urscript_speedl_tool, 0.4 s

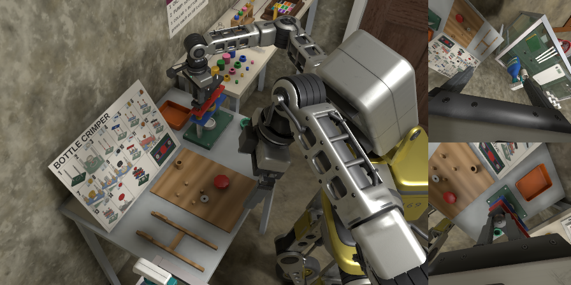R -57 945 967, 0 100 0, -57 0 82, 25. L 59 603 415, -29 96 0, 3 1 -100, 110. Base. Camera 1953, 0 78 63, 100 0 0

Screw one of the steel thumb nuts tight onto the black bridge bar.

speedl(in_tool([0.000, 0.000, -0.002, 0.00, 0.00, 0.03]), a=5) # right
rq_move(228) # right
speedl(in_tool([0.000, 0.000, 0.000, 0.00, 0.00, 0.00]), a=5) # left
rq_move(0) # left
set_base([0.000, 0.000, 0.000])
